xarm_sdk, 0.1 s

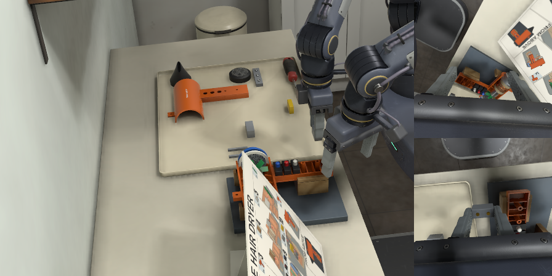R 352 27 883, 0 0 -100, 0 100 0, 37. L 344 278 977, 9 -18 -98, 88 47 0, 90. Base. Camera 617 1322 1810, -1 -81 -58, -99 7 -9
right.set_servo_cartesian([352.1, 26.8, 882.9, -180.0, 0.0, -180.0])
right.set_gripper_position(285)
left.set_servo_cartesian([344.2, 277.5, 977.2, -179.8, 11.8, 118.3])
left.set_gripper_position(692)
base.move(0.0, 0.0, 0.0)

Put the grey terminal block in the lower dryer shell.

right.set_servo_cartesian([348.8, 73.3, 888.6, -180.2, 0.1, -179.9])
right.set_gripper_position(247)
left.set_servo_cartesian([344.1, 277.8, 977.1, -179.8, 11.8, 118.3])
